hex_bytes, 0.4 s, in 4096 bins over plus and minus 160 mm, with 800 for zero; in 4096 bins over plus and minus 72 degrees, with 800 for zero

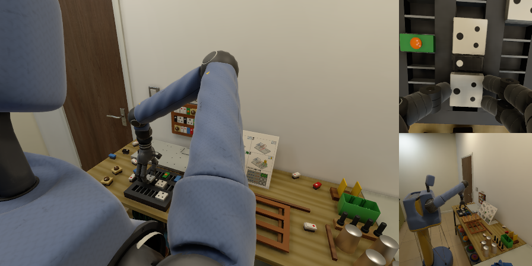R -254 671 803, 1 100 -3, -39 -2 -92, 39, tips 0 -30 176, 15 32 178, -15 32 178. Base. Camera 738, 1 45 89, 100 -2 0

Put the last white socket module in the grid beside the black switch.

8028038C6800800800D68800800800800800800800800800800800800
